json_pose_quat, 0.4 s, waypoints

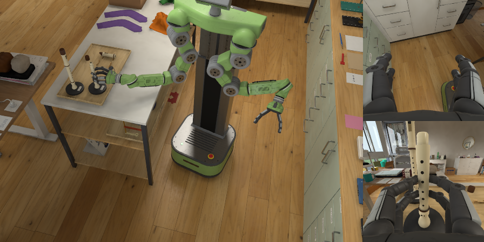R 371 -647 140, 27 -96 4, -96 -27 0, 14, tips 19 -15 144, 18 16 144, -18 15 144, -18 -15 145. L 204 464 80, 77 -1 -64, -4 -100 -3, 126, tips 18 74 147, 18 -74 147, -18 -74 147, -18 74 147. Base. Camera 1514 566 1607, -56 -29 -78, -46 89 1
{"right": {"position": [0.371, -0.647, 0.140], "rotation": [0.437, 0.553, -0.418, 0.573], "gripper": 0.014, "thumb": [0.019, -0.015, 0.144], "index": [0.018, 0.016, 0.144], "middle": [-0.018, 0.015, 0.144], "ring": [-0.018, -0.015, 0.145]}, "left": {"position": [0.204, 0.464, 0.080], "rotation": [0.005, -0.906, 0.026, -0.423], "gripper": 0.126, "thumb": [0.018, 0.074, 0.147], "index": [0.018, -0.074, 0.147], "middle": [-0.018, -0.074, 0.147], "ring": [-0.018, 0.074, 0.147]}, "base": [0.000, 0.000, 0.000]}

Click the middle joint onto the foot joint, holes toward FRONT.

{"right": {"position": [0.370, -0.646, 0.124], "rotation": [0.421, 0.567, -0.403, 0.583], "gripper": 0.000, "thumb": [0.018, 0.026, 0.115], "index": [0.018, -0.037, 0.098], "middle": [-0.018, -0.037, 0.099], "ring": [-0.018, 0.038, 0.097]}}
